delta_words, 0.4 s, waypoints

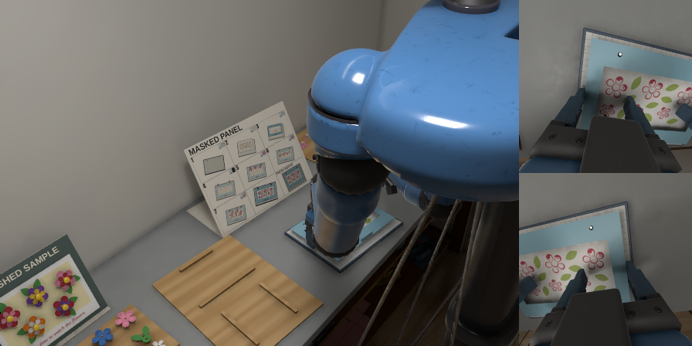R 285 1071 1280, -15 99 3, 75 10 66, 73. L 138 1072 1147, -1 99 15, 74 -10 66, 73. Base. Camera 1107, -3 59 81, 100 4 0

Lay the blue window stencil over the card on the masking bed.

R left 1 down 4 near 1 tipaway 0 close 1 L right 1 down 2 away 3 tipaway 0 close 1 B500500500
